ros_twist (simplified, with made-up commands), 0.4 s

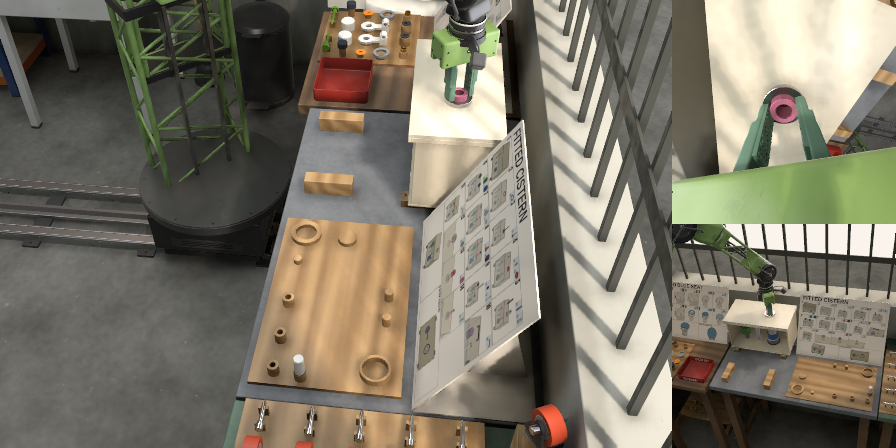R 904 147 1013, 0 0 -100, -22 -98 0, 29. Base. Camera 1702 -682 1819, -58 39 -71, 58 82 -2

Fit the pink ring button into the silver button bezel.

twist: {linear: {x: 0.000, y: 0.000, z: -0.002}, angular: {x: 0.00, y: 0.00, z: 0.00}}
gripper: {position: 0.042}
cmd_vel: {linear: {x: 0.000, y: 0.000}, angular: {z: 0.000}}
